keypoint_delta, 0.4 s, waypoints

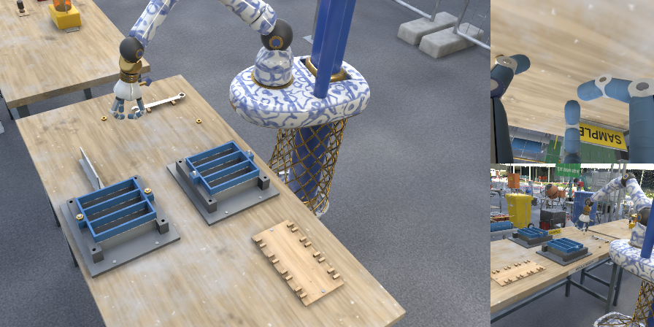R -355 967 1249, -18 98 -12, 40 -4 -92, 45, tips 0 -61 149, 13 7 128, -13 8 128. Base. Camera 1031, 4 68 73, 100 -5 0

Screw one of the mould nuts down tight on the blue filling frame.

R399522546550503491520507553t500525499i486492491m515491490 B500500500
